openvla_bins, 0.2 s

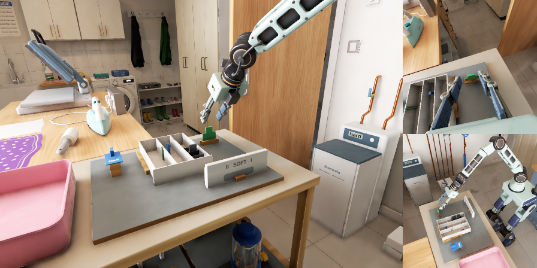R 39 -62 790, -25 51 82, 90 -18 39, 50. Base. Camera 348, -4 -94 -35

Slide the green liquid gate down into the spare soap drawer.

128 130 131 128 128 128 92 128 128 128
